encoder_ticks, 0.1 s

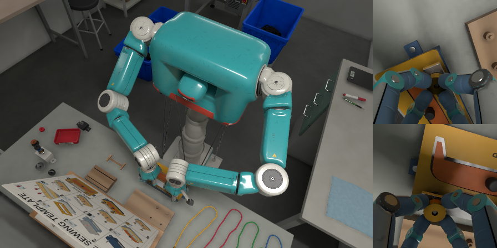R joints 56 9 -56 79 52 -99 8, 428 -6 919, -1 0 -100, 51 86 -1, 21, tips 0 -18 122, 18 0 122, 0 16 121, -16 0 122. L joints 68 36 -78 97 74 -80 -85, 425 115 925, 0 0 -100, 94 34 0, 14, tips 0 15 119, 14 0 120, 0 -13 119, -15 0 120. Torso joints 554. Base. Camera 680 231 1855, -51 -22 -83, -49 87 8
2684,2154,1413,2943,2643,927,2141,21,0,-18,122,18,0,122,0,16,121,-16,0,122,2817,2454,1157,3147,2888,1143,1078,14,0,15,119,14,0,120,0,-13,119,-15,0,120,554,0,0,2048

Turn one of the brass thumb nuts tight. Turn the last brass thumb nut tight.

2683,2153,1414,2944,2643,925,2146,26,0,-21,122,21,0,122,0,19,121,-19,0,122,2817,2454,1156,3146,2888,1144,1072,45,0,31,123,31,0,123,0,-30,123,-30,0,123,554,0,0,2048
